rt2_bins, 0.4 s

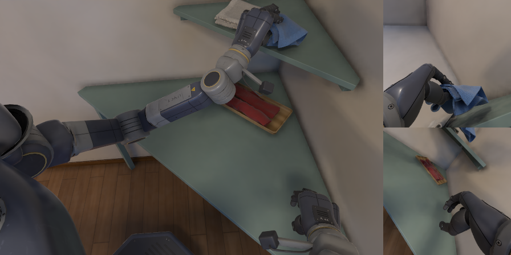R 417 -277 192, 16 7 -99, 89 42 17, 32, tips 15 23 125, 23 70 125, 6 70 125, -10 40 66, -21 39 59. L 712 16 442, 98 4 -21, -21 -1 -98, 5, tips 13 -29 126, 26 -48 125, 9 -51 127, -10 -43 56, -22 -42 51. Base. Camera 147 -219 776, 42 42 -81, 66 -75 -5

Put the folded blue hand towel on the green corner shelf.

0 128 128 128 128 128 128 171 128 128 128 128 128 128 128 128 128 128 128 128 128 128 128 128 128 117 129 122 128 255 128 128 128 128 128 128 128 128 128 128 128 128 128 128 128 128 128 128
